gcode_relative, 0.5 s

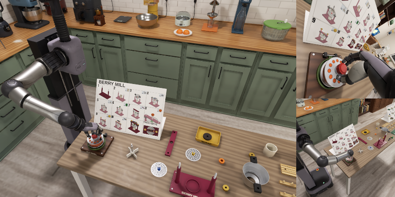R 450 -326 93, 0 0 -100, 62 78 0, 34, tips 10 16 104, 21 63 105, 5 62 105, -9 36 47. Base. Camera 1029 -808 921, -35 68 -64, 89 45 -1

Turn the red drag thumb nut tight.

G91 G1 X0.0 Y0.0 Z0.0 A0.0 B0.0 C0.0 S50.4
M100 (thumb) 0.9 -0.5 0.1
M100 (index) -1.0 2.6 0.0
M100 (middle) 0.0 2.0 0.0
M100 (ring) 0.7 -0.9 5.4
